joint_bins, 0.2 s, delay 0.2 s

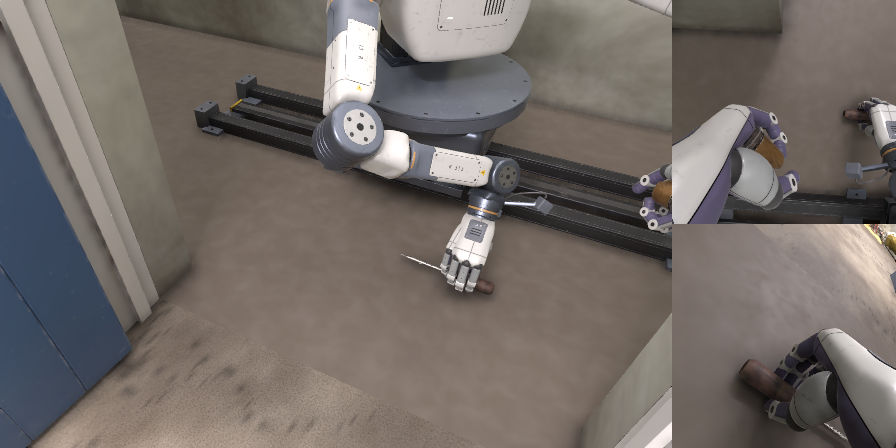R joints 55 21 -106 98 24 -97 136, 443 -94 16, 1 -1 -100, 72 -69 1, 22, tips 15 25 125, 21 63 125, 4 62 126, -13 60 122, -28 60 109. L joints 84 22 -85 65 -82 92 -140, 564 84 284, -74 -9 -66, -67 15 73, 9, tips 15 -30 123, 22 -52 99, 3 -58 116, -12 -51 94, -20 -31 78. Torso joints 21. Base. Camera 977 -542 746, -71 22 -67, 29 96 1

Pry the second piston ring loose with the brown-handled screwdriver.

128 128 128 128 128 128 128 13 130 141 123 127 121 126 128 125 127 128 126 128 128 128 128 128 128 128 128 128 128 128 0 128 128 128 128 128 128 128 128 128 128 128 128 128 128 128 128 128 128 128
